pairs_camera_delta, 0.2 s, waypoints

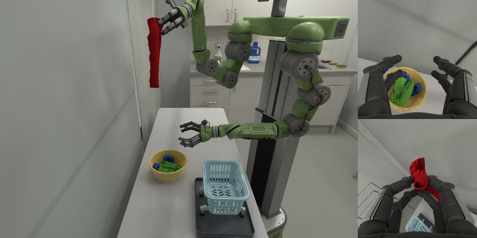R -71 -375 855, -60 64 -48, -54 13 83, 3, tips 18 -8 146, 18 11 146, -18 4 147, -18 -5 147. L 19 80 1062, -97 10 21, 8 -72 69, 65, tips 18 41 147, 18 -41 147, -18 -41 147, -18 41 146. Base. Camera 821, -2 -89 -45

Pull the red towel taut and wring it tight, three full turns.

R: position x=-1 y=+0 z=+0 rotation rx=+0.5 ry=-0.1 rz=-0.2 grip=-3 thumb thumb_x=+0 thumb_y=+37 thumb_z=-27 index index_x=+0 index_y=-49 index_z=-40 middle middle_x=+0 middle_y=-48 middle_z=-46 ring ring_x=+0 ring_y=+48 ring_z=-46 | L: position x=-53 y=-58 z=-64 rotation rx=+47.5 ry=+2.0 rz=-3.9 grip=-12 thumb thumb_x=+0 thumb_y=-2 thumb_z=+0 index index_x=+0 index_y=+2 index_z=+0 middle middle_x=+0 middle_y=+2 middle_z=+0 ring ring_x=+0 ring_y=-2 ring_z=+0 | base forward=+0 left=+0 turn_left=+0.0
